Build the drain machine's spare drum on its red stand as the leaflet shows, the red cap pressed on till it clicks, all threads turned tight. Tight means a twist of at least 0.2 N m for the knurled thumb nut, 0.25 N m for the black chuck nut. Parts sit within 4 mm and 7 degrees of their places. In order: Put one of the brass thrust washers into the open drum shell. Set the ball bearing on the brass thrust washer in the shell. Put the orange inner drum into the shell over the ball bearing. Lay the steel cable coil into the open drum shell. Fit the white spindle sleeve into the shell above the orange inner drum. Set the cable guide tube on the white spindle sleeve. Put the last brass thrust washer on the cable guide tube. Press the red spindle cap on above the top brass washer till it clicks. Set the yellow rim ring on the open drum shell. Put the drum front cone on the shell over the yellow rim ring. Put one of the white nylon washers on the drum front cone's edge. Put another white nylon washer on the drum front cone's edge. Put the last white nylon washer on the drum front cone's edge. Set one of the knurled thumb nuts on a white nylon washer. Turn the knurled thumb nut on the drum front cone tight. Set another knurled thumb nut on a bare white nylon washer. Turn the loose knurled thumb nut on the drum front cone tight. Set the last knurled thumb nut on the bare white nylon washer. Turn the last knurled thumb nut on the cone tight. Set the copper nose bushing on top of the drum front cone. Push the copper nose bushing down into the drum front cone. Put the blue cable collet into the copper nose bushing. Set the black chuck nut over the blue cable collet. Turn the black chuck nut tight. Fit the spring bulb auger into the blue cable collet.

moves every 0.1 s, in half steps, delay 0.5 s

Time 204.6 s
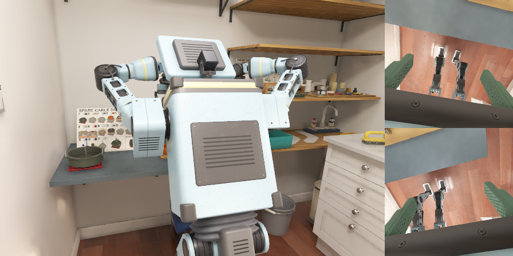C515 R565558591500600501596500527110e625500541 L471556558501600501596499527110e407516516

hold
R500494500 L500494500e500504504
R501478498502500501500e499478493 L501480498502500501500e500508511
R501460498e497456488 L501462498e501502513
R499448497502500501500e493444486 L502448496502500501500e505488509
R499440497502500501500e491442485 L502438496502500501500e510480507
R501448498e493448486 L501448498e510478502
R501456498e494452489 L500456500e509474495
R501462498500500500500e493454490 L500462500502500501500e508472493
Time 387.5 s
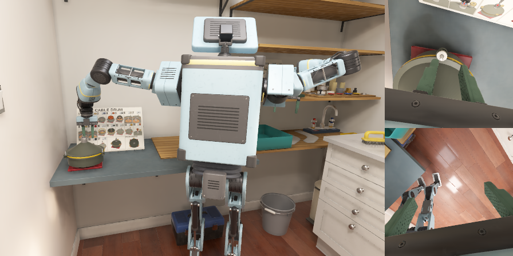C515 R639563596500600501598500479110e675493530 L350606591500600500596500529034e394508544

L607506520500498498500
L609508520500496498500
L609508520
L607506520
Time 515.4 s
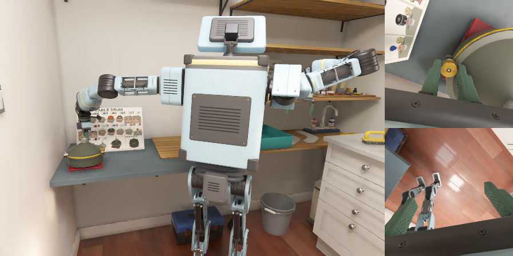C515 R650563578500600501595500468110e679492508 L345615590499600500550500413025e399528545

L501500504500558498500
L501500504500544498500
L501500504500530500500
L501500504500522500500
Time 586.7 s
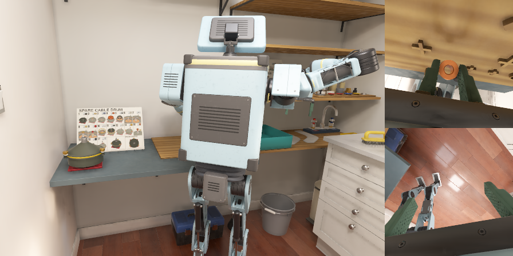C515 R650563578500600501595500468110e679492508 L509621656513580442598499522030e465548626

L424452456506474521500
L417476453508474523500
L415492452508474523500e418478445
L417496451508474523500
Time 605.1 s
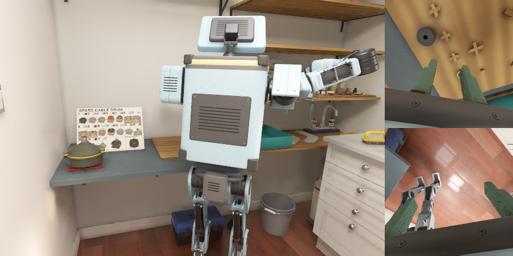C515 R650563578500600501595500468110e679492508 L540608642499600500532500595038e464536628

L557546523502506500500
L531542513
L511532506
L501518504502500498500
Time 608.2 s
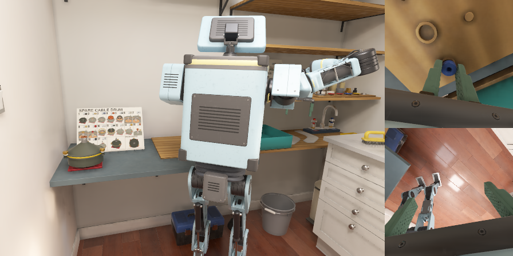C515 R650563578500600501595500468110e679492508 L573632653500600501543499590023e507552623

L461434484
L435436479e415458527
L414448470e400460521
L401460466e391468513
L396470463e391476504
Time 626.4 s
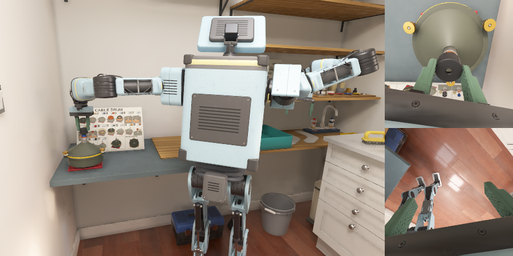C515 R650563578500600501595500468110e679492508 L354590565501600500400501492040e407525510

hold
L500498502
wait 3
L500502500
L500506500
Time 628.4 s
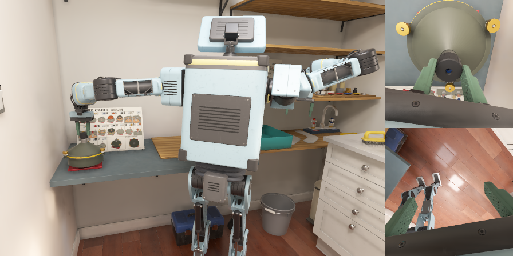C515 R650563578500600501595500468110e679492508 L353596565500600501400500492040e407528511

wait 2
L502502500500546500500
L502502500500590500500
L500502500500608500500
L500504500500610500500
L500504500500610500500
L500504500500612500500e502508498
L500504500500612500500
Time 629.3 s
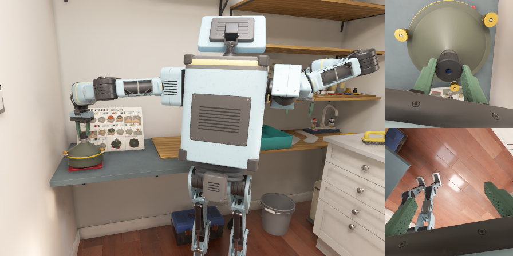C515 R650563578500600501595500468110e679492508 L353596565500600501401500514040e407528511

L500504500500606500500
L500504500500580500500
L500504500500552500500
L500504500500540500500
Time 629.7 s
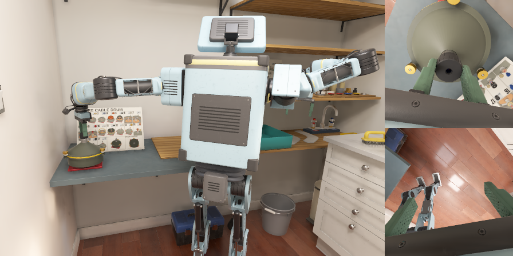C515 R650563578500600501595500468110e679492508 L353596565500600500442499582040e407527511

L500504500500538500500
L500504500500536500500
L500504500500540500500
L500504500500566500500
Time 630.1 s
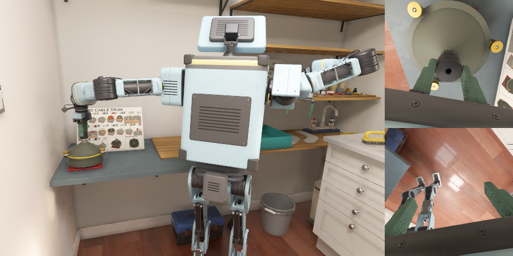C515 R650563578500600501595500468110e679492508 L353596565500600500505500600040e407528511

L500504500500590500500e502508498
L500504500500578498500
L500504500500552498500
L502504500500540500500
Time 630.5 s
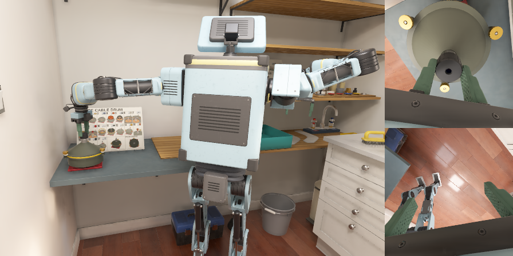C515 R650563578500600501595500468110e679492508 L353596565500600500533500595040e407527511

L502504500502536500500
L502504500502536498500
L502504500500542500500
L502504500500566500500
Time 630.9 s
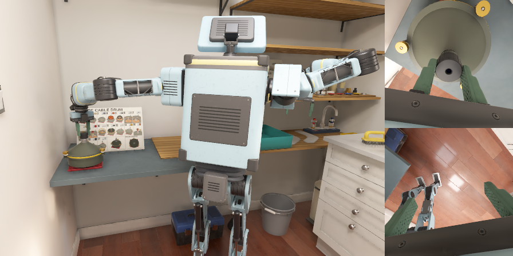C515 R650563578500600501595500468110e679492508 L353596565500600500577500564040e407528511

L502504500500594498500
L502504500500608498500
L502504500500610500500e502506500
L502504500500610498500
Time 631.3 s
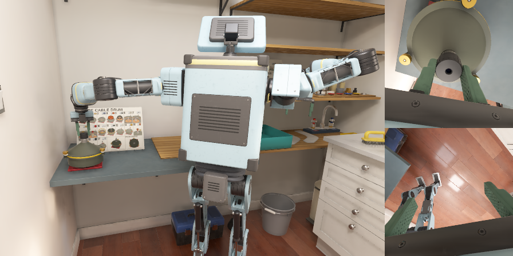C515 R650563578500600501595500468110e679492508 L353596565500600500591500541040e407528511

L502504500500610498500
L502504500500610500500
L502504500500606500500
L502504500500582498500
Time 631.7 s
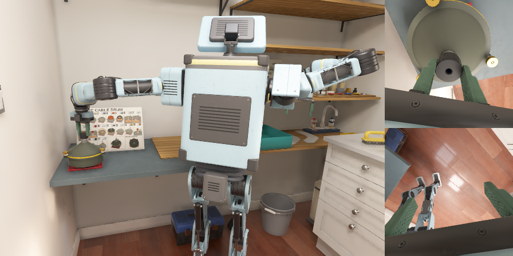C515 R650563578500600501595500468110e679492508 L353596565500600501596501473040e407527511

L502504500500554498500
L502504500500540500500
L502504500500536500500
L502504500500536498500e500508498
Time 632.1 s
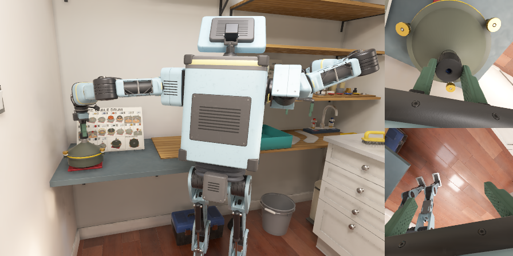C515 R650563578500600501595500468110e679493508 L353596565500600501547501412040e407528511

L502504500500542498500
L502504500500566500500
L502504500500584500510
L502502500500546498500
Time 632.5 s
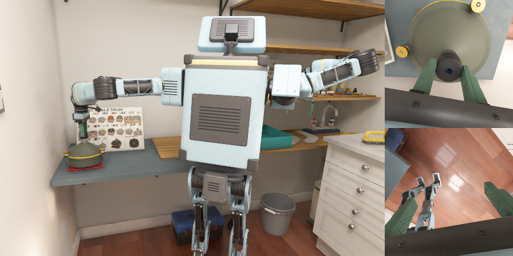C515 R650563578500600501595500468110e679493508 L353596565500600501508501400040e407527511

L500500500500494500500
L498498500500468500500
L498500500500464500500
L500500500500462500500
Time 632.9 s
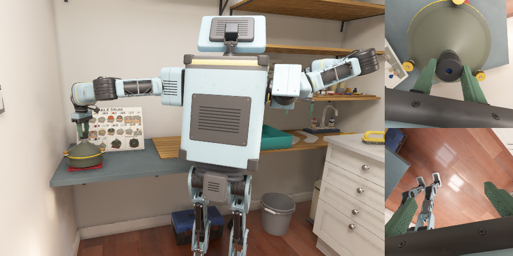C515 R650563578500600500595500468110e679492508 L353596565500600501468500405041e407528510

L500498500500458500500
L500498500500432500500e502506500
L500500500500404500500
L500500500500392500500
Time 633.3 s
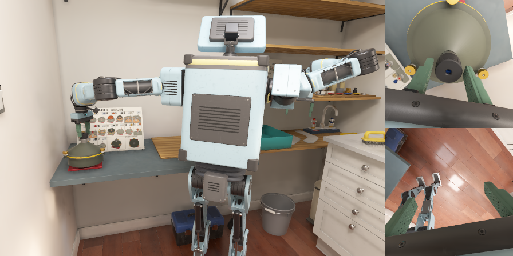C515 R650563578500600501595500468110e679492508 L354596565500600501470501405050e407528511

L500500500500390500500
L500500500500386500500
L500500500500386500500e500504500
L500500500498388498500
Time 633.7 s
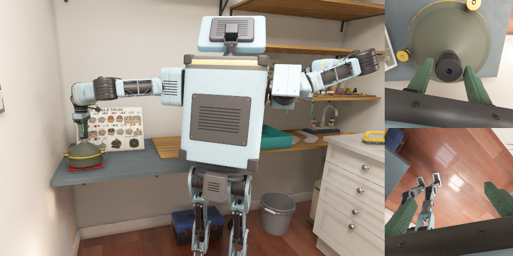C515 R650563578500600501595500468110e679492508 L353596565500600501513501401050e407528511

L500500500500388498500
L500500500500388500500
L500500500500388500500e500504498
L500500500500388500500
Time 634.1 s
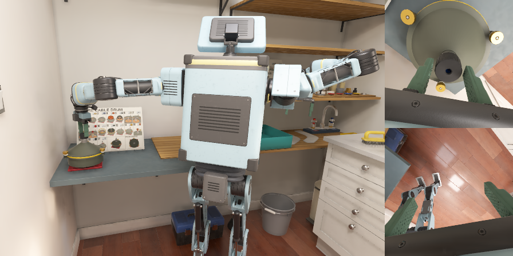C515 R650563578500600501595500468110e679492508 L353596565500600501582501442050e407527511

L500500500500388500500
L500500500498388500500
L500500500500388500500
L500500500500388500500e500506500
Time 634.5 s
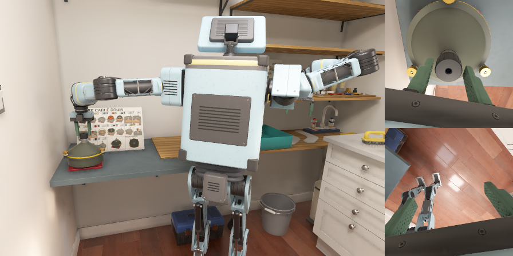C515 R650563578500600501595500468110e679492508 L353596565500600501598500522050e407527511

L500500498500386498500
L500500500500386500500
L500500500500388500500
L500500500500388500500
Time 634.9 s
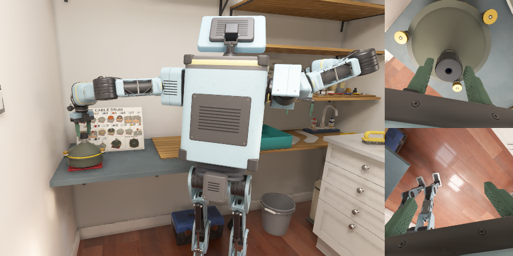C515 R650563578500600501595500468110e679492508 L353596565500600500550500587050e407527511

L500500500500388500500e500504500
L500500500500388500500
L500500500500388500500
L500500500500386500500
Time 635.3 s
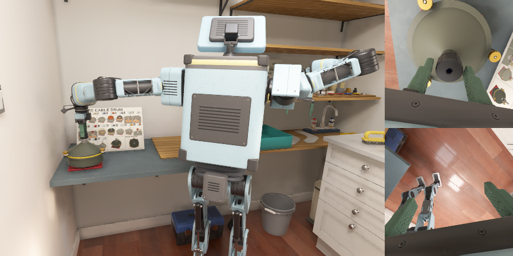C515 R650563578500600501595500468110e679492508 L353596565500600500469500595050e407528511

L500500500500404500477
L500500500500480500500
L500500500500564500500e500506500
L502500500500604500500
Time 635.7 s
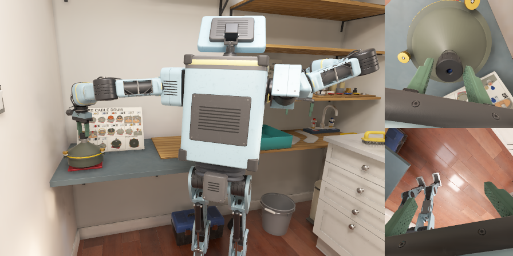C515 R650563578500600501595500468110e679492508 L353596565500600501409500541050e407528511

L502500500500606500500
L502500500500582500500
L502500500500554500500
L502500500500542500500
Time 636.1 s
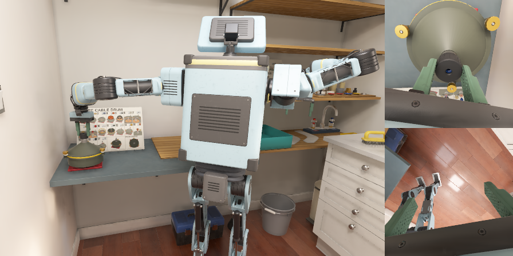C515 R650563578500600501595500468110e679492508 L353596565500600501400500505040e407527511

L502500500500538500500
L502500500500536500500
L502500500500542500500
L502500500500568500500
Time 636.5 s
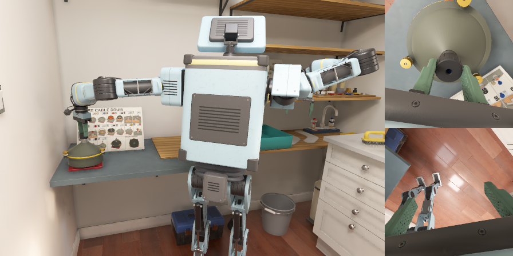C515 R650563578500600501595500468110e679492508 L353596565500600501425500566040e407528511

L502500500500596500500e502506498
L502500500500608500500
L502500500502606500500
L502500500502582500500
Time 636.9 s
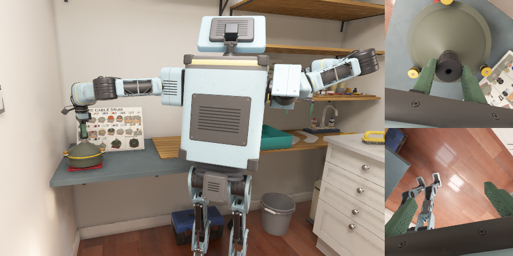C515 R650563578500600501595500468110e679492508 L353596565500600500446500584040e407527511

L502500500500554500500
L502500500500540500500
L502500500502538500500
L502500500502536500500
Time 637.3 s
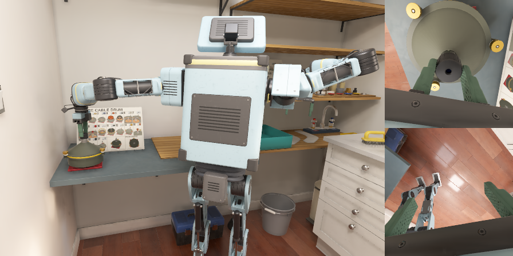C515 R650563578500600501595500468110e679492508 L353596565500600500513500599040e407528511

L502500500500542500500
L502500498500568498500
L502500498500590498500e502506498
L502500498500578500500
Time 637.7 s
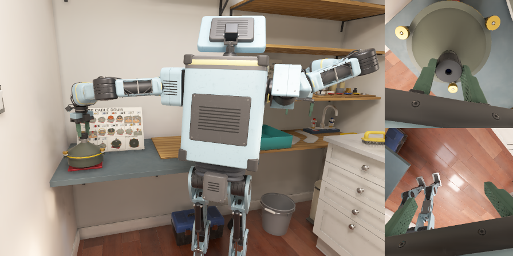C515 R650563578500600501595500468110e679492508 L353596565500600500552500585040e407527511

L502500498500552500500
L502500498500540498500
L502500498500538498500
L502500498500536500500
